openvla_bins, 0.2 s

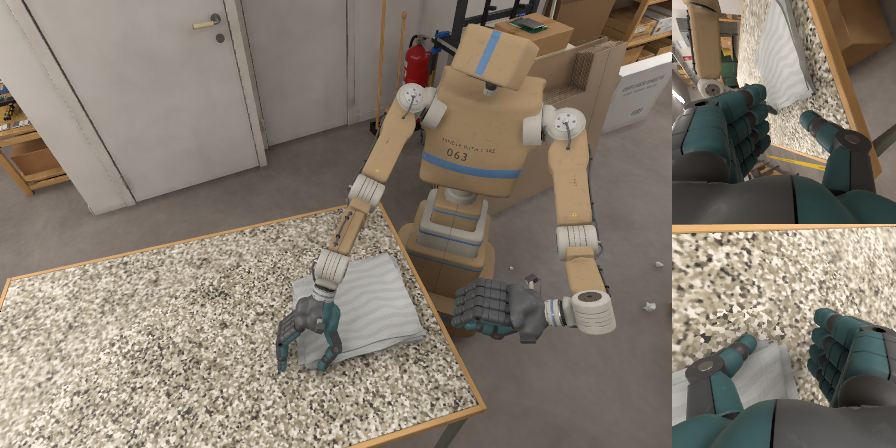R -86 355 1042, -29 94 20, -96 -27 -12, 81, tips 0 -55 180, 43 52 184, 14 52 184, -14 52 184, -43 52 184. L 333 231 985, -80 17 58, 51 70 50, 46, tips 0 37 180, 43 -34 183, 14 -34 183, -14 -34 183, -43 -34 183. Camera 1049, -3 -67 -74

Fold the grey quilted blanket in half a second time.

125 129 128 128 128 128 131 128 128 128 128 128 128 128 128 128 128 128 128 128 128 128 128 128 128 128 128 128 76 128 128 128 128 128 128 128 128 128 128 128 128 128 128 128
